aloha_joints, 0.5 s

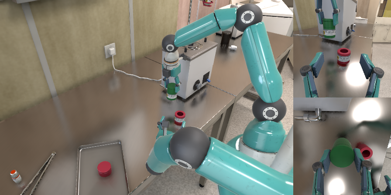R joints 16 15 102 -31 63 123, 419 -400 139, -9 -13 -99, -83 55 0, 49. L joints -19 68 100 92 70 17, 402 -221 81, -22 -98 0, -98 22 0, 78. Torso joints 538. Camera 420 463 710, 11 -80 -60, -99 -14 0
[-0.334, 1.195, 1.750, 1.598, 1.217, 0.289, 0.81, 0.273, 0.268, 1.784, -0.548, 1.107, 2.151, 0.51, 0.538]

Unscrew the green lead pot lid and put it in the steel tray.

[-0.333, 1.195, 1.753, 1.599, 1.217, 0.286, 0.81, 0.139, 0.198, 1.958, -0.598, 1.033, 1.990, 0.41, 0.538]
